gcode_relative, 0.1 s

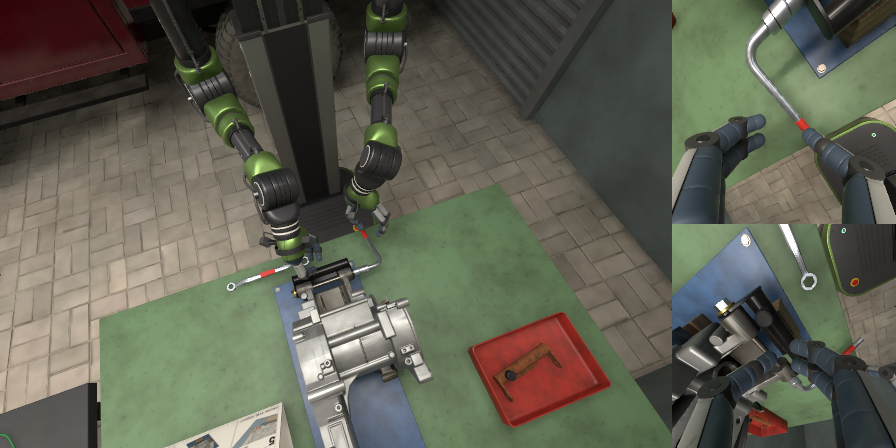R 494 -125 919, 14 24 -96, -90 44 -3, 14, tips 0 -16 145, 12 15 147, -12 15 147. L 433 55 868, 40 9 -91, -60 -73 -33, 39, tips 0 29 145, 12 -28 147, -12 -28 147. Base. Camera 779 -124 1682, -43 10 -90, 33 94 -5

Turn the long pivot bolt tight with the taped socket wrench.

T1 G91 G1 X0.0 Y0.0 Z0.0 A0.0 B0.0 C0.0 S14.1
T2 G91 G1 X-0.5 Y-0.6 Z-1.5 A-2.6 B1.9 C6.2 S39.7
